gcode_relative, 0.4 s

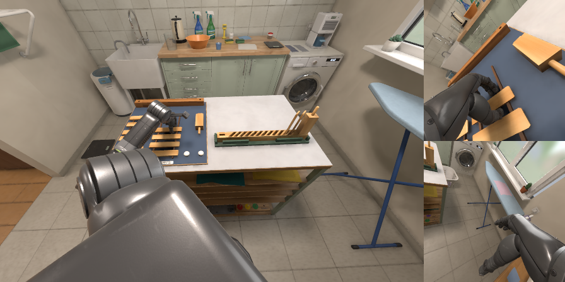R 315 -439 1194, 0 0 -100, 100 0 0, 96, tips 15 -12 123, 21 106 124, 4 106 125, -13 107 122, -28 104 102. L 266 627 876, -7 8 -99, -64 -77 -1, 38, tips 15 -20 124, 24 -73 125, 6 -74 125, -10 -40 66, -21 -39 59. Base. Head 48 48. Camera 51 59 1412, 43 50 -75, 74 -67 -1

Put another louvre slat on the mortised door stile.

T2 G91 G1 X0.0 Y0.0 Z0.0 A0.0 B0.0 C0.0 S29.1
T2 M100 (thumb) -0.1 -4.0 0.1
T2 M100 (index) 0.0 5.0 -0.1
T2 M100 (middle) 0.0 6.0 0.0
